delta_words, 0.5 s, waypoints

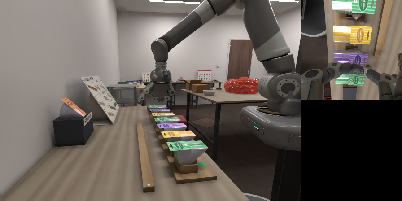R 49 157 793, -2 100 0, -99 -2 -13, 0, tips 0 -13 158, 30 114 165, 0 8 160, -30 113 166. Base. Camera 1071, 0 19 98, 100 1 0

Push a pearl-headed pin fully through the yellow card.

R right 5 down 12 near 65 tipaway 0t500501499i500500500m500497498r500500500
